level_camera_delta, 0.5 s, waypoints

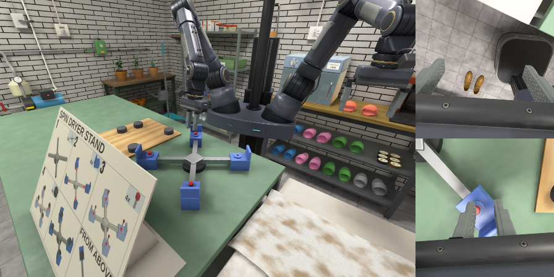R -62 341 723, -12 98 -15, -81 -1 58, 25. L 474 182 527, 0 100 0, -92 0 39, 110. Base. Camera 1250, 1 48 88, 100 -2 0

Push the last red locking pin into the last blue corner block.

R309499495494512504502 L499500500500500500500 B500500500
